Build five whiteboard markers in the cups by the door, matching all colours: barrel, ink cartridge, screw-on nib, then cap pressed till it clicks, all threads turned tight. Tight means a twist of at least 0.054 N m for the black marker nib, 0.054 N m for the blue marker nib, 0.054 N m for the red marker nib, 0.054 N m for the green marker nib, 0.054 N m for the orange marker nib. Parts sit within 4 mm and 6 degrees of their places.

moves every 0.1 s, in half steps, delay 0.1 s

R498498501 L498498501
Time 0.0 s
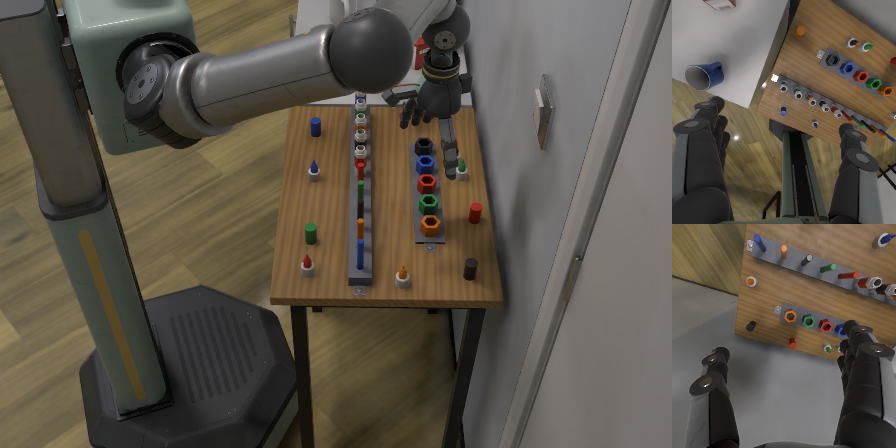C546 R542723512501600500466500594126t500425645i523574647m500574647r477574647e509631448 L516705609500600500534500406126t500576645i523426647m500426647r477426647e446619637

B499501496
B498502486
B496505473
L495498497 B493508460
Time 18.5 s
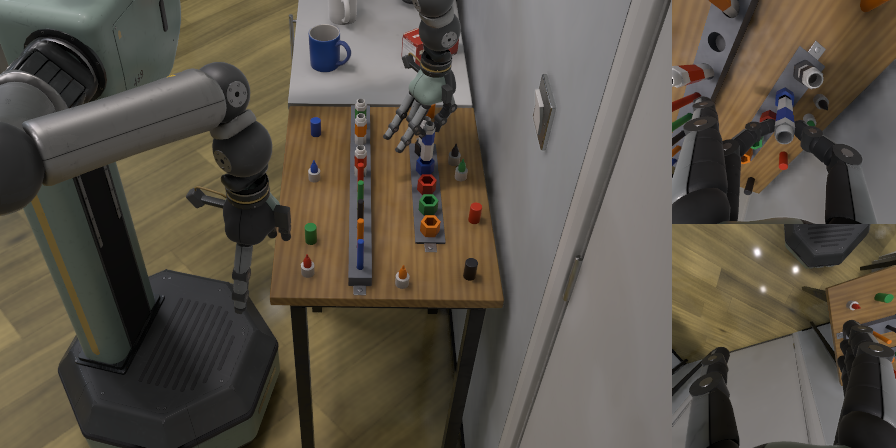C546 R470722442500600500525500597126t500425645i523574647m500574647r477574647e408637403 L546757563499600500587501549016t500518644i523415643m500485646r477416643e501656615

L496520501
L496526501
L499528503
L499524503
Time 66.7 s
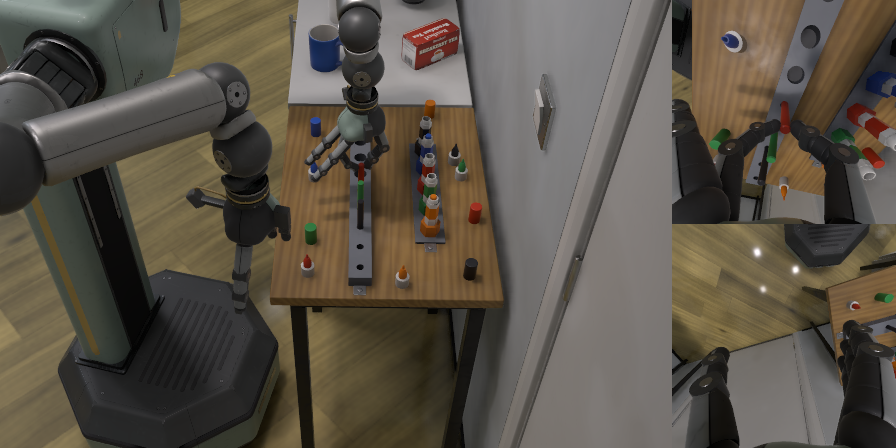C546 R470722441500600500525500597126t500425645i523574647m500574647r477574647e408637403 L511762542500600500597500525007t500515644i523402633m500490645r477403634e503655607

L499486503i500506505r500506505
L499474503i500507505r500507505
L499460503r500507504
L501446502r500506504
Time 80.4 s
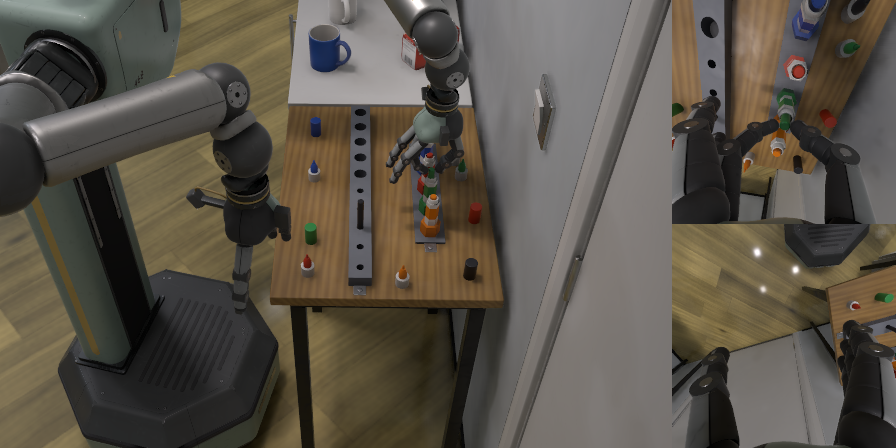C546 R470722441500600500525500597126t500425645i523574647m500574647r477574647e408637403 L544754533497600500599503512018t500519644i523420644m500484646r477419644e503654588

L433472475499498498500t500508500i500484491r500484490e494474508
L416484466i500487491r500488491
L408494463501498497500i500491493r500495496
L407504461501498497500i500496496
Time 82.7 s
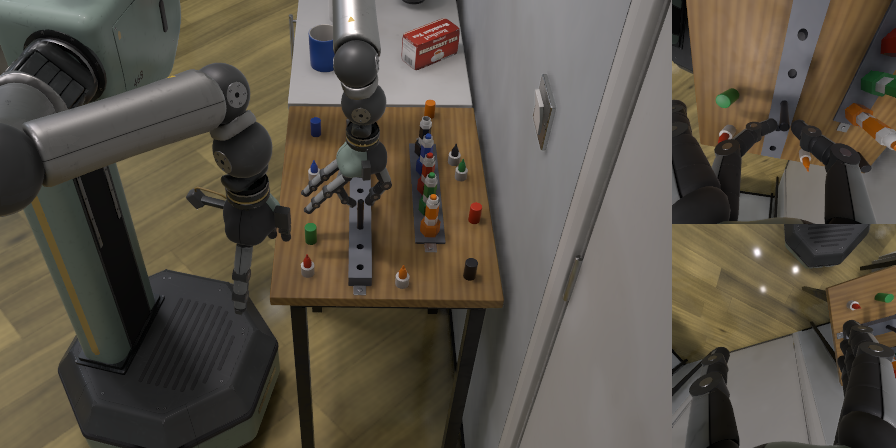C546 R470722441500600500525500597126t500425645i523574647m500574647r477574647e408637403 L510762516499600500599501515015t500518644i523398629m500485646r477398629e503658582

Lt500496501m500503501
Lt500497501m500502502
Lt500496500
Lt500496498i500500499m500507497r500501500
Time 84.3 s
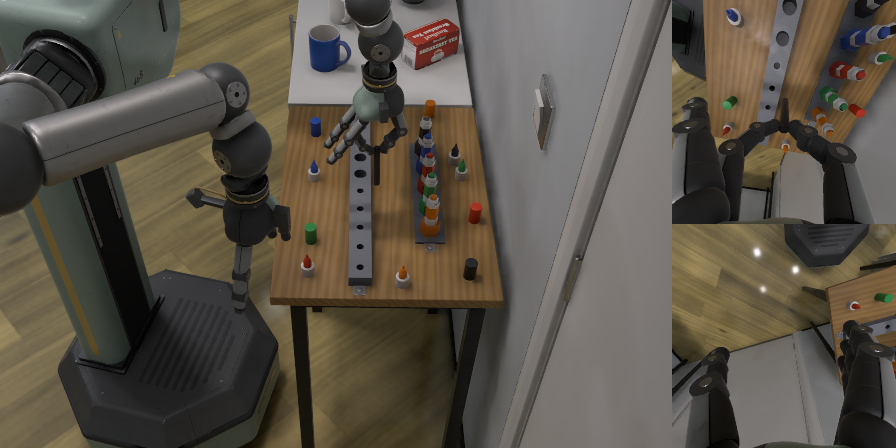C546 R470722442501600500525500597126t500425645i523574647m500574647r477574647e409636403 L521739534500600500599500516007t500513644i523411640m500489646r477410639e500644601

L551482593e484484562
L552484595
L551490593500498500500i500500499
L552492595
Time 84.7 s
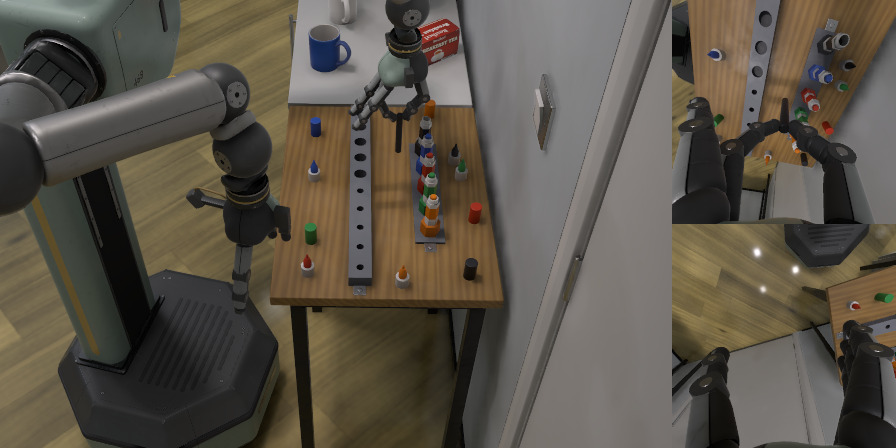C546 R470722441501600500525500597126t500425645i523574647m500574647r477574647e408637403 L532735554499600500599501517007t500513644i523413641m500489646r477411640e497642615

L552496597
L551498591502498499500
L541498575
L531498555
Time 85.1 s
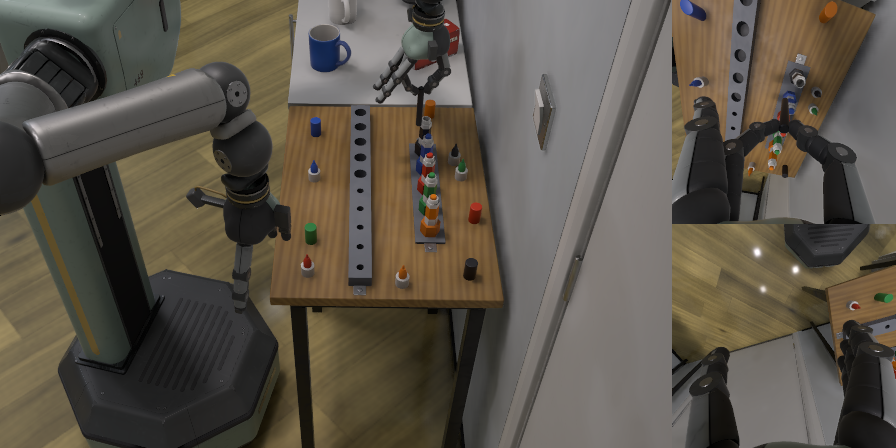C546 R470722442500600500525500597126t500425645i523574647m500574647r477574647e408637403 L544735573499600500598501518007t500513644i523416643m500489646r477411640e494643624

L517498534499500498500
L508498518
hold
L499498503
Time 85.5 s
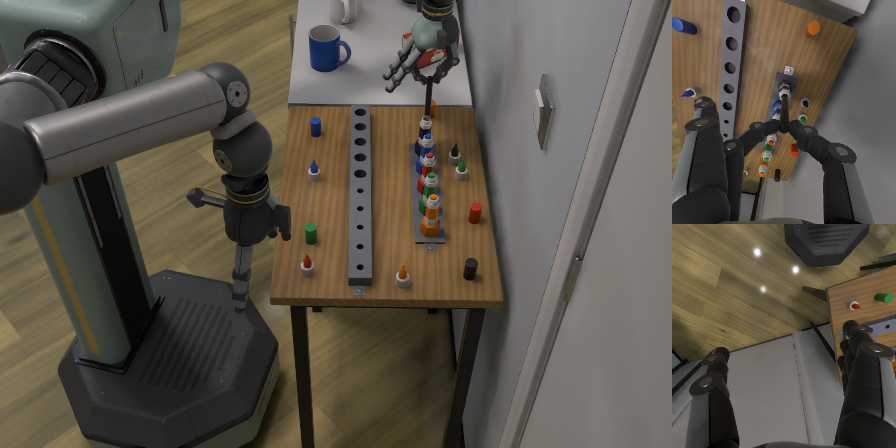C546 R470722442500600500525500597126t500425645i523574647m500574647r477574647e408637403 L547735578500600500598500518007t500513644i523416643m500489646r477411640e494644626

Le501494491
hold
hold
hold
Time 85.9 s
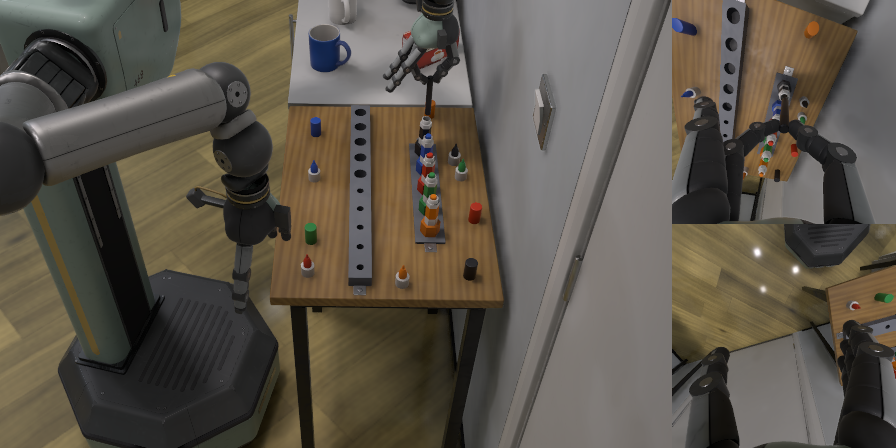C546 R470722442500600500525500597126t500425645i523574647m500574647r477574647e408637403 L547735578500600500598500518007t500513644i523416643m500489646r477411640e493643626

hold
hold
hold
L497500499
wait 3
L499500503501498502500
L499502503499498504500
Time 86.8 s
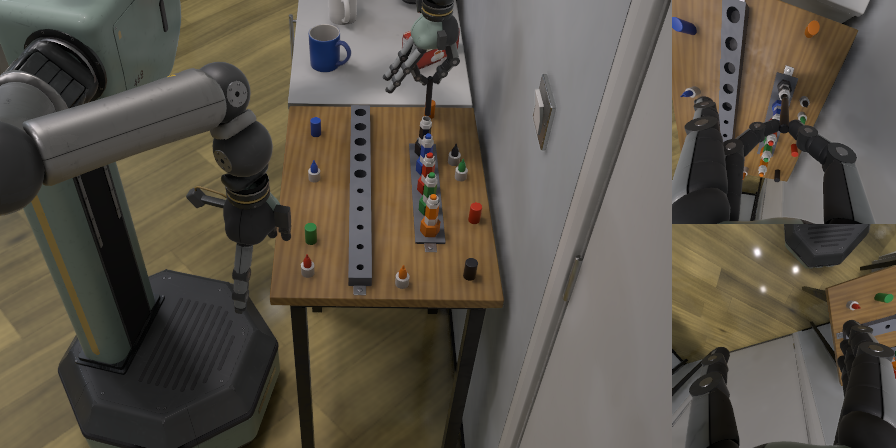C546 R470722442500600500525500597126t500425645i523574647m500574647r477574647e408637403 L547735578499600500598501519007t500513644i523416643m500489646r477411640e494643626

L499506503
L499508503
L499510503
L497510503
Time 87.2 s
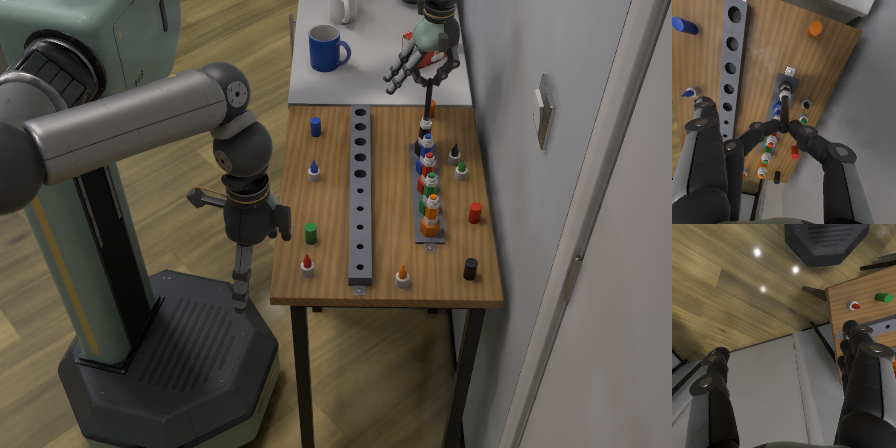C546 R470722442500600500525500597126t500425645i523574647m500574647r477574647e408637403 L547737578498600500598502519007t500513644i523416643m500489646r477411640e494644625

L496510501
L498508501
hold
hold
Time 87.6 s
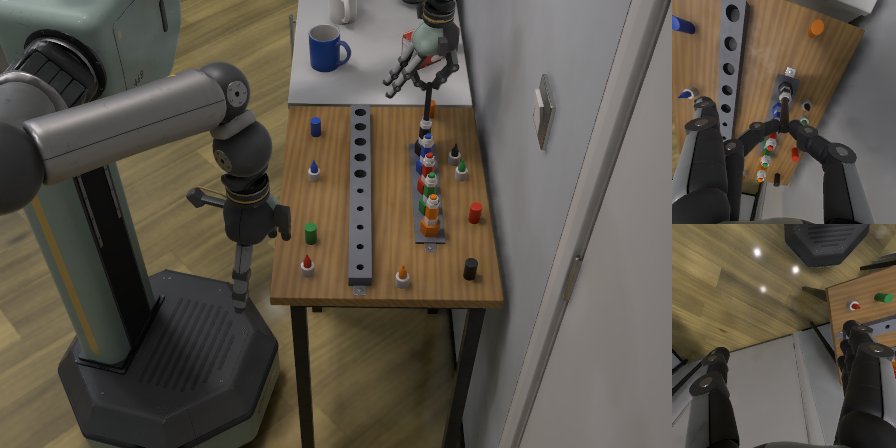C546 R470722442500600500525500597126t500425645i523574647m500574647r477574647e408637403 L547739578498600500598502519007t500513644i523416643m500489646r477411640e494645625

L498500501
L498512501
L498530501
L498548501
L498558501
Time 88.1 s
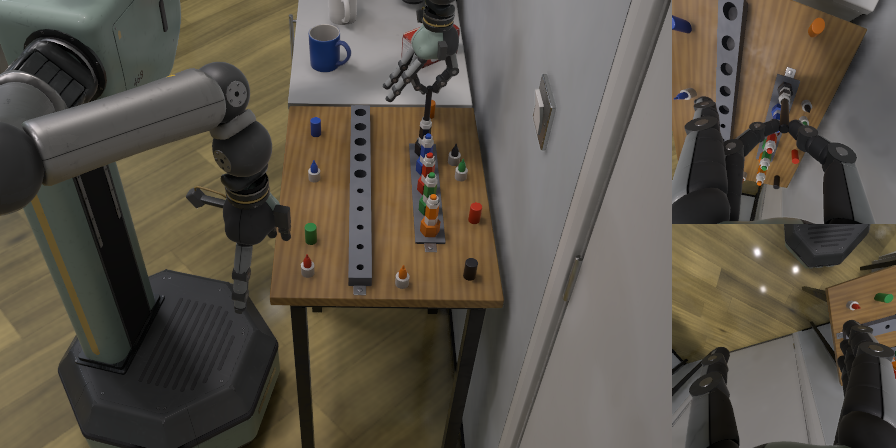C546 R470722442501600500525500597126t500425645i523574647m500574647r477574647e408637403 L547744578498600500598502519007t500513644i523416643m500489646r477411640e496648625

L498558501
L496552501
L496538501
L498522501
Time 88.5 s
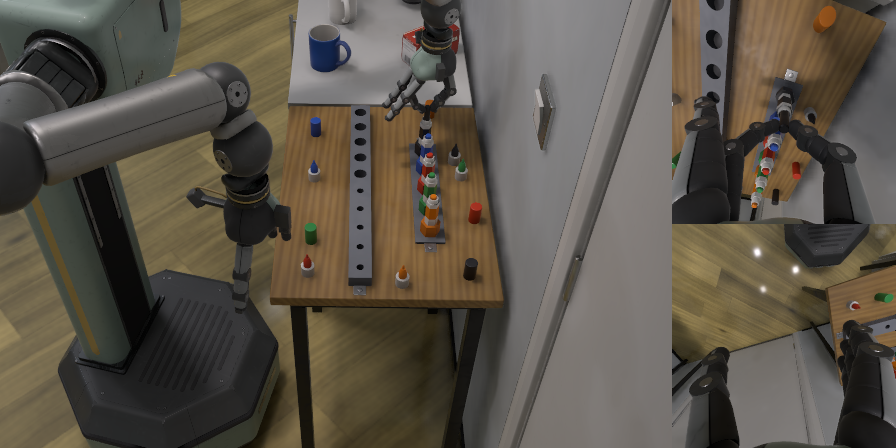C546 R470722442500600500525500597126t500425645i523574647m500574647r477574647e408637403 L547756578498600500598502519007t500513644i523416643m500489646r477411640e498654624

L498508501
hold
hold
Lt500492497i500496498m500513495
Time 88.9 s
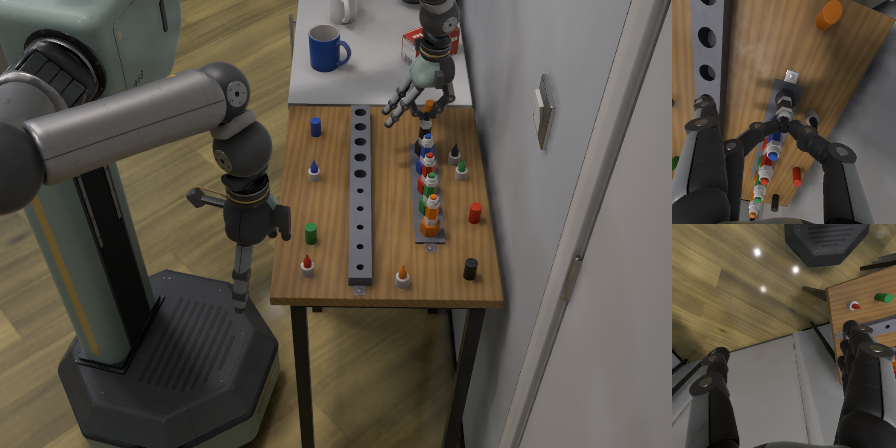C546 R470722442500600500525500597126t500425645i523574647m500574647r477574647e408637403 L547758578498600500598502519007t500513644i523416643m500489646r477411640e498655624

L498496501t500497499i500499499m500504498
Lt500501500i500500501m500499500
L498496501i500501501
L498494501t500501500i500502502
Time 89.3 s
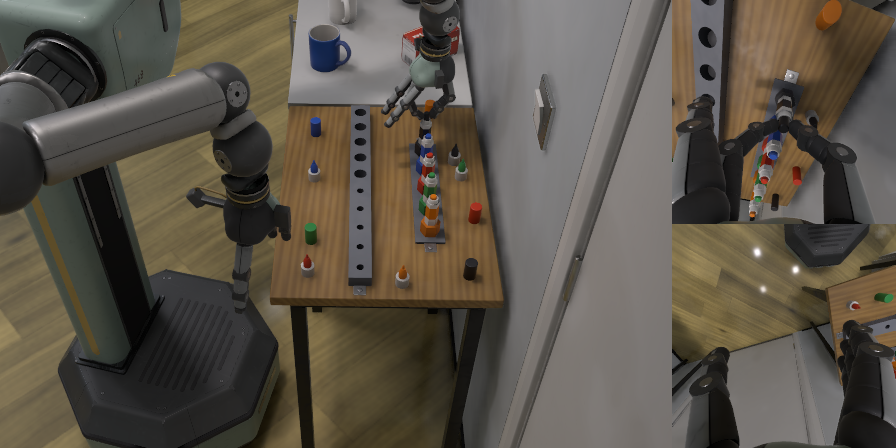C546 R470722442500600500525500597126t500425645i523574647m500574647r477574647e408637403 L547758578498600500598502519010t500514645i523415643m500487647r477411640e498655624

L498492501t500501500i500501500m500500499
L498476501500494500500t500504500i500497498m500497500r500498498
L498456501500484500500t500508500i500492495m500492500r500494496e496476495
L503432497500470500500t500511500i500486491m500489500r500492494
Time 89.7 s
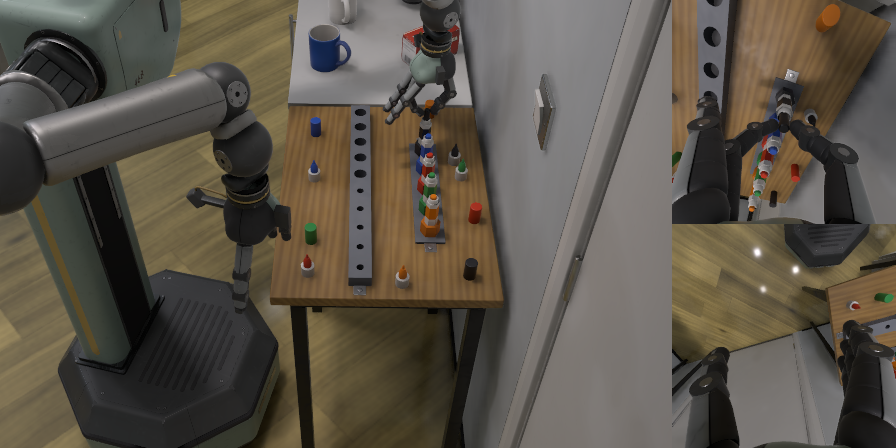C546 R470722442500600500525500597126t500425645i523574647m500574647r477574647e408637403 L547753578498600500597502525015t500518645i523417644m500484646r477410639e497652625

L511422488502456499500t500512500i500483488m500488500r500490492
L534444464502446499500t500510500i500488491m500490500r500492493
L558482439500440500500i500494495r500494495
L564524433500440500500i500496496r500496496
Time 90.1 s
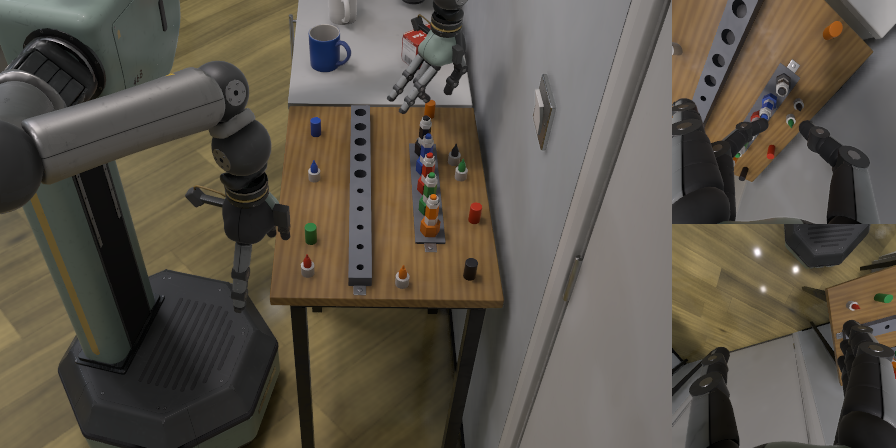C546 R470722442501600499525500597126t500425645i523574647m500574647r477574647e408637403 L554742571498600499580502560039t500529645i523402633m500472647r477400631e499650615

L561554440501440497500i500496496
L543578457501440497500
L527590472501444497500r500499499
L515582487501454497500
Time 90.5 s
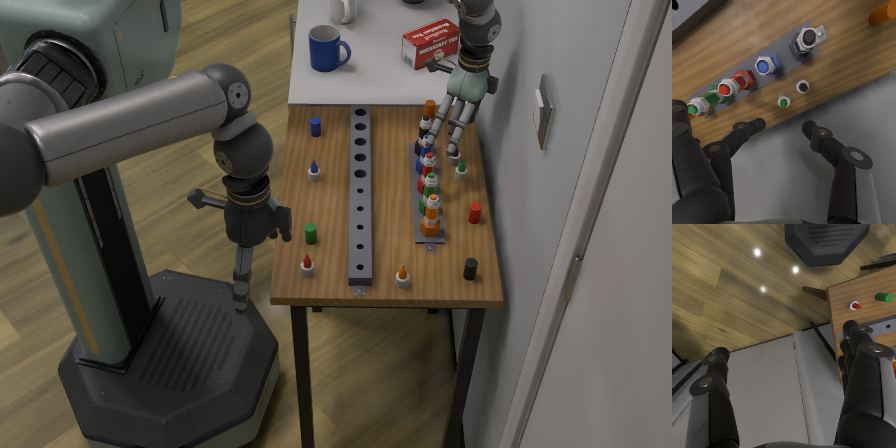C546 R470722441500600500525500597126t500425645i523574647m500574647r477574647e408637403 L565757560499600500547501589042t500530645i523398629m500471647r477398629e505663598

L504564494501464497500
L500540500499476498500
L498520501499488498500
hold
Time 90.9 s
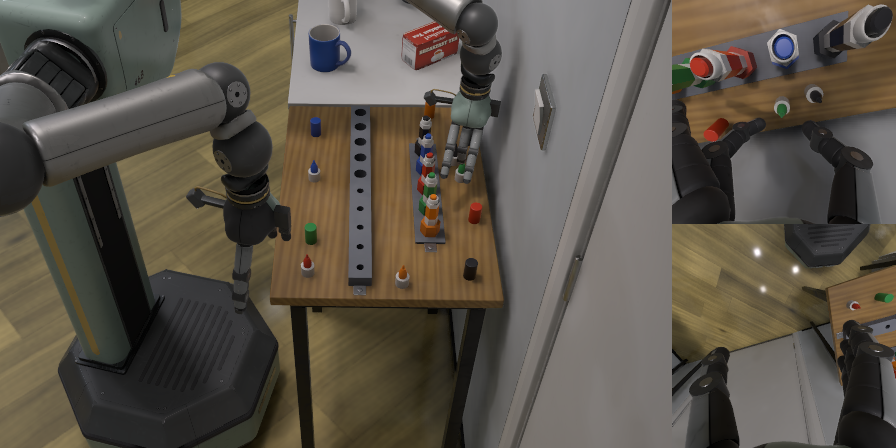C546 R470722442501600500525500597126t500425645i523574647m500574647r477574647e408637403 L566768559499600500528500596042t500530645i523398629m500471647r477398629e505671595

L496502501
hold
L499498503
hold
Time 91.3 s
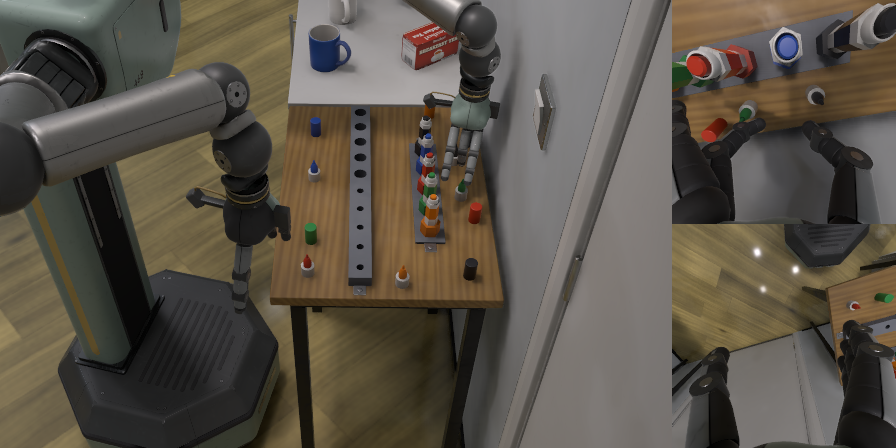C546 R470722441500600500525500597126t500425645i523574647m500574647r477574647e408637403 L566768559500600500528500596042t500530645i523398629m500471647r477398629e505671595

hold
hold
L496486493500498500500
L494476481
L493480458500496500500
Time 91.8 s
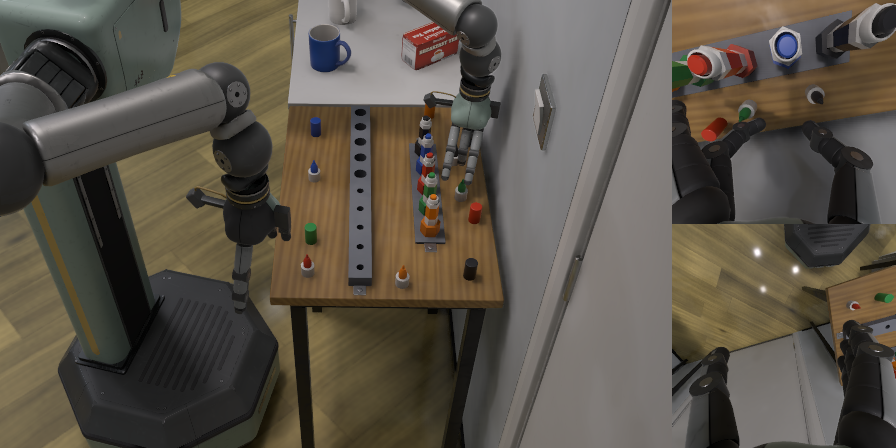C546 R470722442500600500525500597126t500425645i523574647m500574647r477574647e408637403 L566767559500600500527500596042t500530645i523398629m500471647r477398629e505670595

L492494442500496500500
L490506442500496500500
L492514456500496500500
L494514477
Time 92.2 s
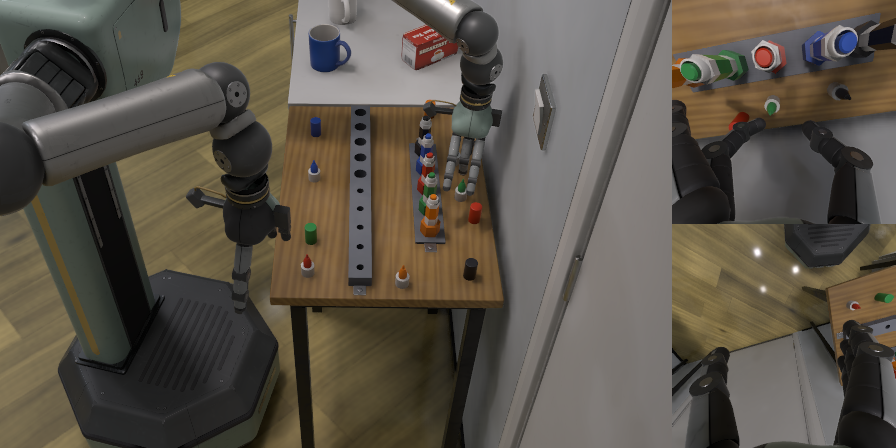C546 R470722441500600500525500597126t500425645i523574647m500574647r477574647e408637403 L564766546499600500525500597042t500530645i523398629m500471647r477398629e505672584

L496510493
L496504501
hold
hold
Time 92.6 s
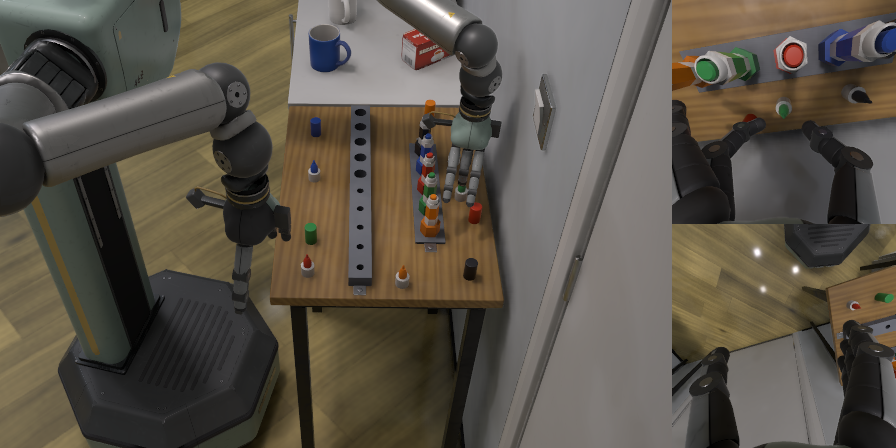C546 R470722442500600500525500597126t500425645i523574647m500574647r477574647e408637403 L564768544499600500524500597042t500530645i523398629m500471647r477398629e505673582

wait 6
L497498503
hold
hold
L497514503t500498500m500502500
L497530503t500495500m500505500
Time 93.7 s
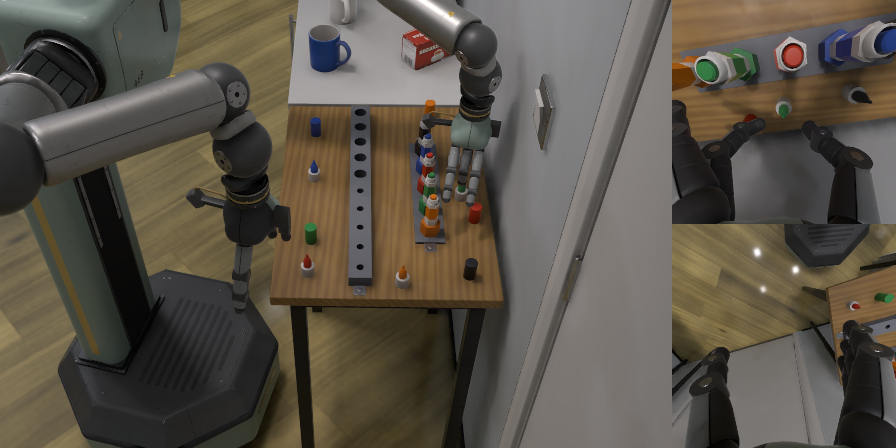C546 R470722441500600500525500597126t500425645i523574647m500574647r477574647e408637403 L564768544500600500524500597042t500530645i523398629m500471647r477398629e505673583

L496538501t500491500m500508500
L498534501t500489500m500511500
L496528501t500488500m500512500
L497518503t500498500m500502500
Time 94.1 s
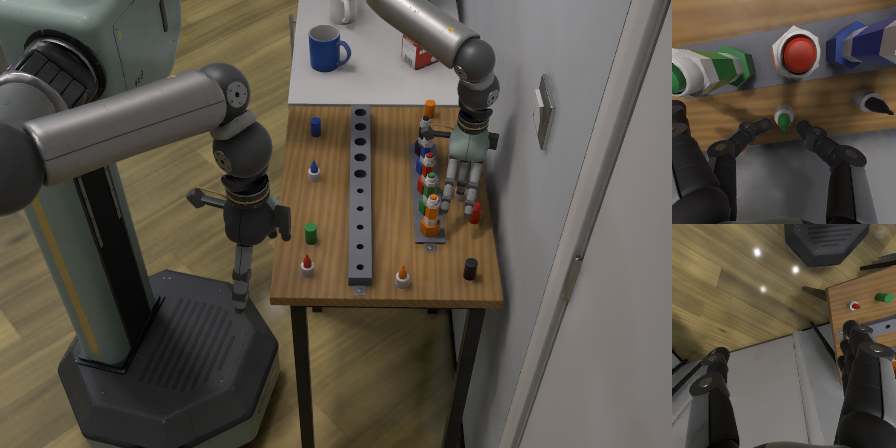C546 R470722441500600500525500597126t500425645i523574647m500574647r477574647e408637403 L564777544499600500524500597022t500521645i523398629m500481647r477398629e504679580

Lt500494498i500502502m500508497r500501501
Lt500498500i500499500m500502500r500500501
Lt500495500m500504500
Lt500501501m500498501
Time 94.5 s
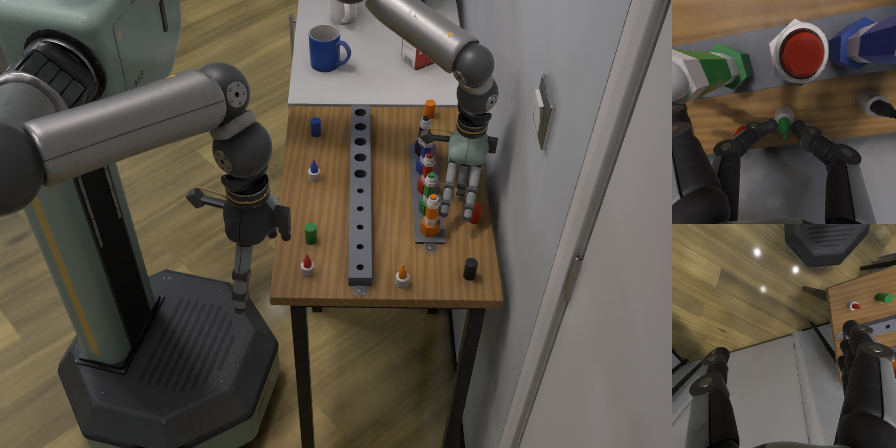C546 R470722441501600500525500597126t500425645i523574647m500574647r477574647e408637403 L564778544499600500524500597014t500517644i523397629m500485646r477397629e504679580

Lt500497499i500502501m500506498r500502502
Lt500493497i500504503m500513495r500505504
L497496503500498500500t500490495i500507505m500516493r500506505
L497480503500490500500i500506505m500514494r500506505e498486501
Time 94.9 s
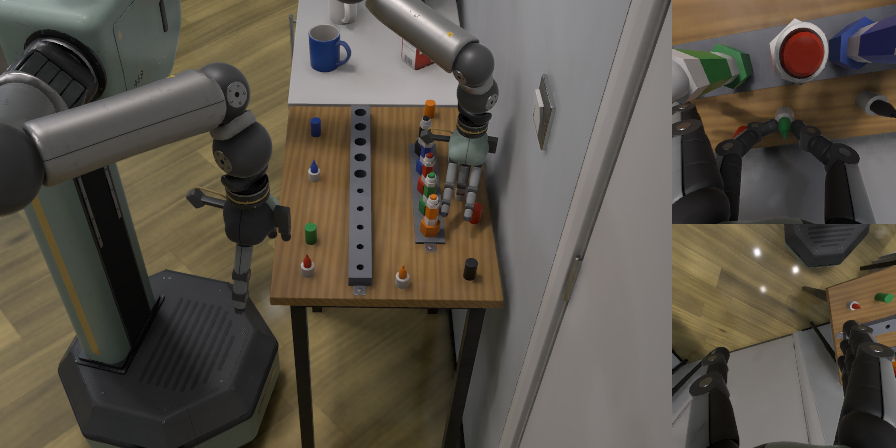C546 R470722441500600500525500597126t500425645i523574647m500574647r477574647e408637403 L564778544499600500523500597011t500516644i523405635m500487646r477402633e504679580

L496460501499480498500t500489496i500504503m500515494r500506505e505474509
L492440501499460498500i500502502r500506505
L489424497500440500500i500502501r500507505e501460510
L479416494501428502500i500502501e500442513
